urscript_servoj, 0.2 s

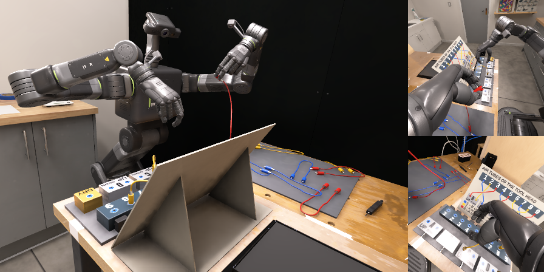R joints 105 76 -74 117 95 -74 39, 431 -275 1088, -5 26 -96, 99 17 0, 27, tips 15 26 124, 24 68 126, 6 68 125, -10 40 66, -22 39 59. L joints 100 18 -49 77 112 -92 19, 424 -20 1222, -47 -25 -85, -47 88 0, 8, tips 15 -36 124, 24 -59 125, 6 -59 125, -10 -43 56, -22 -42 50. Torso joints 256. Base. Camera 963 -802 1292, -57 76 -32, 78 62 8
servoj([1.8248, 1.3277, -1.2870, 2.0496, 1.6546, -1.2852, 0.6867]) # right
rq_move(183) # right
set_thumb([0.015, 0.026, 0.124]) # right
set_index([0.024, 0.068, 0.126]) # right
set_middle([0.006, 0.068, 0.125]) # right
set_ring([-0.010, 0.040, 0.066]) # right
set_little([-0.022, 0.039, 0.059]) # right
servoj([1.7423, 0.3219, -0.8620, 1.3501, 1.9632, -1.5976, 0.3328]) # left
rq_move(234) # left
set_thumb([0.015, -0.036, 0.124]) # left
set_index([0.024, -0.059, 0.125]) # left
set_middle([0.006, -0.059, 0.125]) # left
set_ring([-0.010, -0.043, 0.056]) # left
set_little([-0.022, -0.042, 0.050]) # left
set_torso([0.256])
set_base([0.000, 0.000, 0.0000])

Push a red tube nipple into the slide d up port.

servoj([1.8241, 1.3301, -1.2873, 2.0482, 1.6558, -1.2844, 0.6822]) # right
rq_move(182) # right
set_thumb([0.015, 0.025, 0.124]) # right
set_index([0.024, 0.068, 0.125]) # right
set_middle([0.006, 0.069, 0.125]) # right
set_little([-0.021, 0.039, 0.059]) # right
servoj([1.7432, 0.3189, -0.8632, 1.3487, 1.9616, -1.5960, 0.3338]) # left
rq_move(255) # left
set_thumb([0.015, -0.048, 0.120]) # left
set_index([0.023, -0.053, 0.122]) # left
set_middle([0.006, -0.053, 0.122]) # left
set_base([-0.001, 0.001, 0.0931])
